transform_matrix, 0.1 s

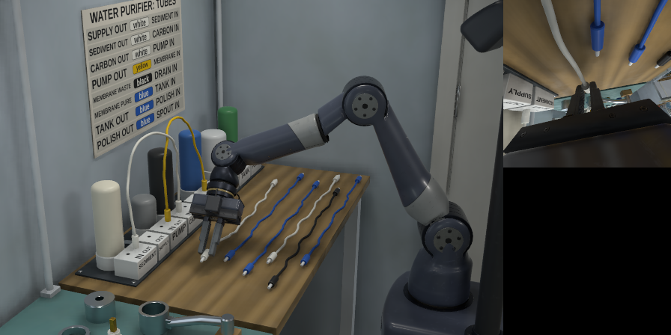R 539 283 848, -4 67 -74, -99 -11 -5, 13. Base. Camera -53 1498 1526, 35 -87 -34, -93 -37 0
matrix: 0.112 -0.993 -0.039 0.539 -0.734 -0.109 0.670 0.283 -0.670 -0.046 -0.741 0.848; gripper: 0.013
base: 0.000 0.000 0.000

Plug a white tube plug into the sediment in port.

matrix: 0.303 -0.953 -0.008 0.550 -0.787 -0.255 0.561 0.296 -0.537 -0.163 -0.828 0.875; gripper: 0.000
